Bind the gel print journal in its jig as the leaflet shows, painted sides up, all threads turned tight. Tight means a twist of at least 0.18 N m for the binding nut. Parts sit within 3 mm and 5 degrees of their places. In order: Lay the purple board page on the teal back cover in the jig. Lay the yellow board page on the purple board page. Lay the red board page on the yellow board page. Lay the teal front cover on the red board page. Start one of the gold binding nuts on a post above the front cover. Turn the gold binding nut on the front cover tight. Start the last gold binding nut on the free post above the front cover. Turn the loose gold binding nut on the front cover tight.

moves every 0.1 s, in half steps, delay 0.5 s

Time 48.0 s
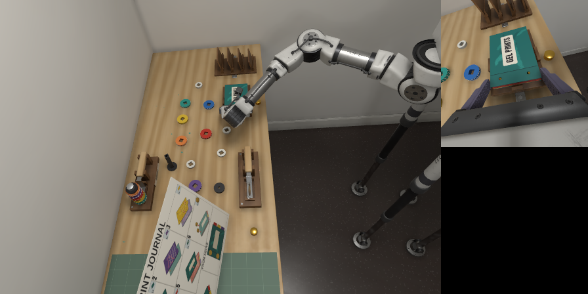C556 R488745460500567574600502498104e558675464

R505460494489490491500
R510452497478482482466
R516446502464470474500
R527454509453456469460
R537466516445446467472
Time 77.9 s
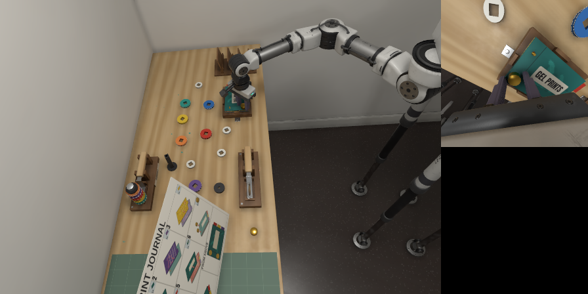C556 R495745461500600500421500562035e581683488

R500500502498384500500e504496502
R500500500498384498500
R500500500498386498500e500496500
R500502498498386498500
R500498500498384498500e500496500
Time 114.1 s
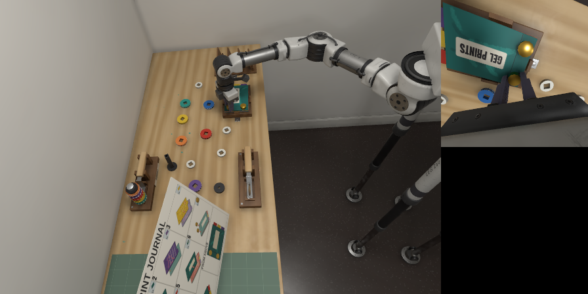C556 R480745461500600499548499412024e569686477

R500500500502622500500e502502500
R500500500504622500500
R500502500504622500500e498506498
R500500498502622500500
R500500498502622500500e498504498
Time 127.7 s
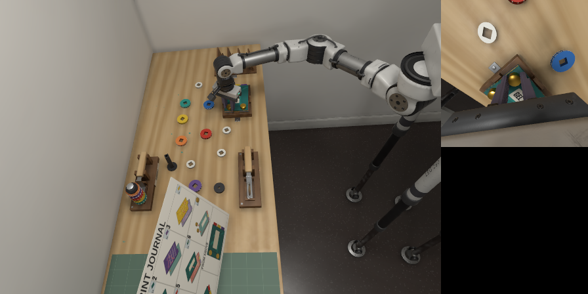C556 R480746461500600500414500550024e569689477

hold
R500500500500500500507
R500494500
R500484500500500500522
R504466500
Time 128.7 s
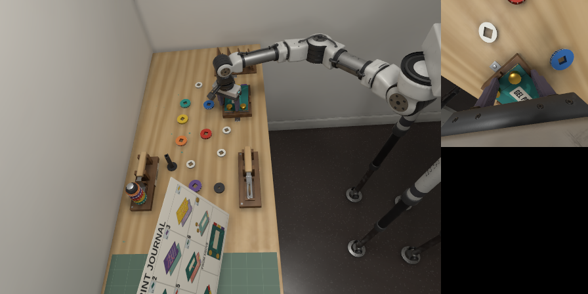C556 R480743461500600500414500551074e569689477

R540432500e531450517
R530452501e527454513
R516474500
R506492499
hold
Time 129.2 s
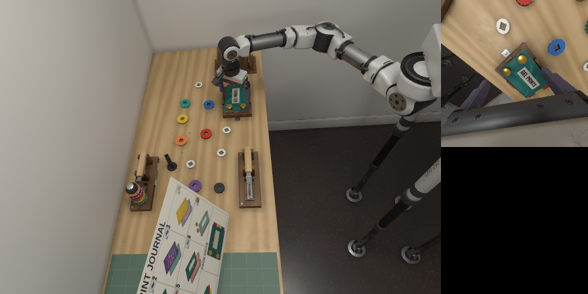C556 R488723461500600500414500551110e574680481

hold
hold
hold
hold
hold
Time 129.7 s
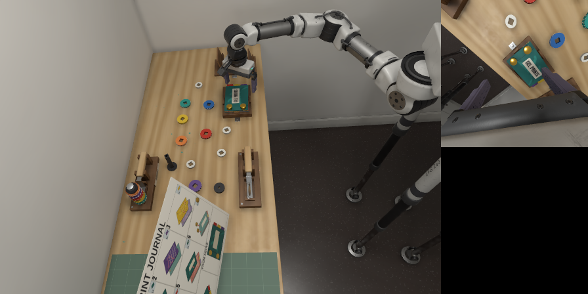C556 R494714461500600500414500551110e580671484

hold
hold
hold
hold
hold
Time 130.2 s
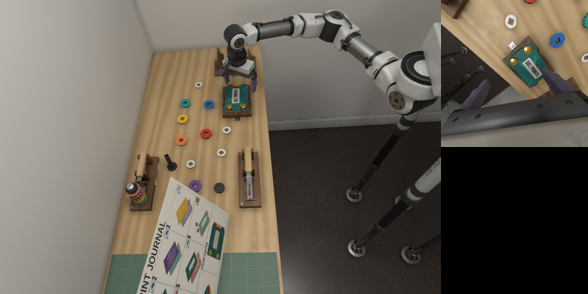C556 R494714461500600500414500551110e580671484

hold
hold
hold
hold
hold
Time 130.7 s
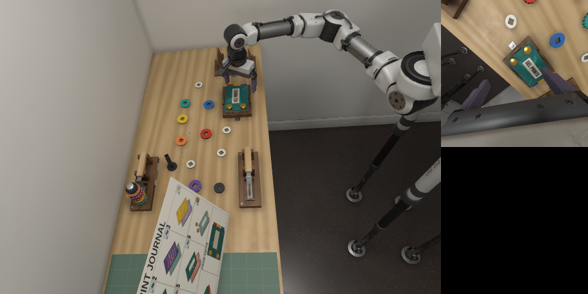C556 R494714461500600500414500551110e580671484

done
